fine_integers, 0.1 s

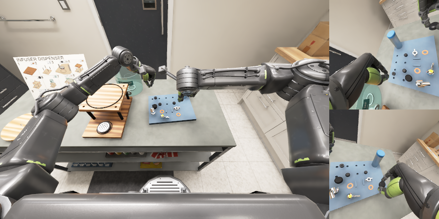R 493 -86 200, 10 15 -98, 83 -55 0, 8, tips 16 29 124, 16 60 126, 6 45 63, -10 43 56, -22 41 51. L 607 84 190, 1 0 -100, -69 73 -1, 0, tips 15 -39 125, 16 -52 125, 6 -44 74, -10 -40 66, -22 -39 60. Base. Head 0 52. Camera 100 0 601, 62 0 -78, 0 -100 0
49251,-8599,20025,-26862,-14424,-2351,825,1557,2918,12441,1596,6017,12570,636,4470,6276,-1027,4327,5582,-2191,4148,5085,60677,8383,19036,-11562,29111,-40,0,1506,-3922,12451,1649,-5226,12545,590,-4377,7404,-1015,-4046,6576,-2179,-3896,5979,0,0,0,5,8995

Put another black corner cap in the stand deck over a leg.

49200,-8642,20082,-26858,-14447,-2267,0,1626,4015,12145,1753,4921,12206,630,4418,6348,-1053,4274,5597,-2135,4100,5129,60718,8390,19021,-11571,29143,-22,0,1558,-4425,12252,1747,-4637,12355,589,-4379,7312,-1018,-4046,6482,-2116,-3899,5884,0,6,-2,3,8980
